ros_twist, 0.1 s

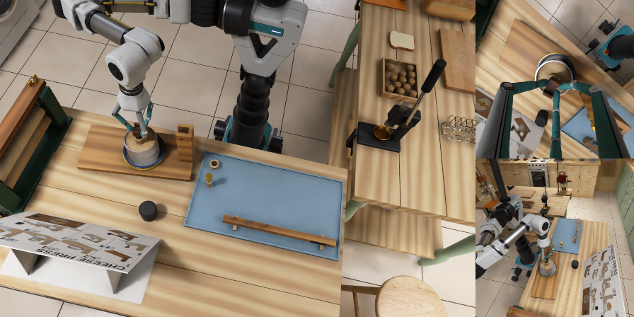R 432 -294 161, 2 -6 -100, -20 98 -7, 17, tips 0 -21 199, 8 9 197, -8 9 197. Base. Camera 934 81 1079, -48 -6 -88, -26 96 8

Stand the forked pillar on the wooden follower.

twist: {linear: {x: 0.000, y: 0.000, z: 0.000}, angular: {x: 0.00, y: 0.00, z: 0.00}}
gripper: {position: 0.002}
thumb: {thumb_x: 0.000, thumb_y: 0.000, thumb_z: 0.000}
index: {index_x: 0.000, index_y: 0.000, index_z: 0.000}
middle: {middle_x: 0.000, middle_y: 0.000, middle_z: 0.000}
cmd_vel: {linear: {x: 0.000, y: 0.000}, angular: {z: 0.00}}
